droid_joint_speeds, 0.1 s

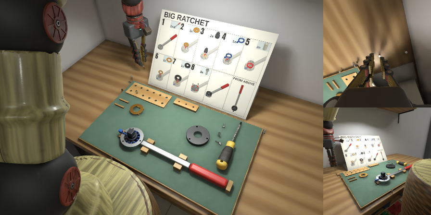R joints -21 37 26 69 0 49 -47, 673 251 62, -2 -1 -100, 93 -37 -1, 17. Torso joints 264. Camera 18 -244 654, 56 35 -75, 47 -88 -6

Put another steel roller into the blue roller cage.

[0.00, 0.04, -0.01, -0.04, 0.00, 0.00, 0.00, 0.87, 0.000]
